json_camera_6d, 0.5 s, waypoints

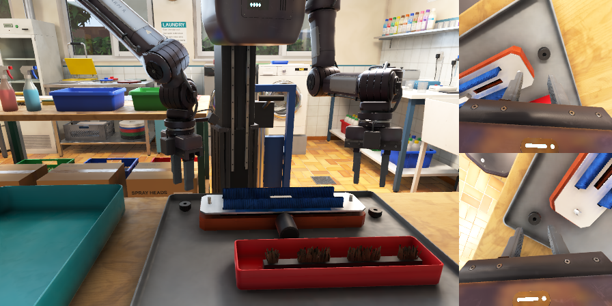R -112 69 712, 0 96 29, 64 22 -74, 42. L 318 61 675, -1 99 16, 88 8 -47, 42. Base. Camera 366, 0 -95 -31
{"right": {"position": [-0.112, 0.069, 0.712], "rotation": [0.770, -0.187, 0.610, 0.638, 0.222, -0.737], "gripper": 0.042}, "left": {"position": [0.318, 0.061, 0.675], "rotation": [0.476, -0.142, 0.868, 0.880, 0.083, -0.469], "gripper": 0.042}, "base": [0.000, 0.000, 0.000]}

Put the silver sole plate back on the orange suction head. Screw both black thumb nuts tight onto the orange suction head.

{"right": {"position": [-0.110, 0.082, 0.719], "rotation": [0.768, -0.190, 0.612, 0.641, 0.224, -0.734], "gripper": 0.042}, "left": {"position": [0.347, 0.089, 0.688], "rotation": [-0.185, -0.299, 0.936, 0.983, -0.056, 0.176], "gripper": 0.042}, "base": [0.000, 0.000, 0.000]}
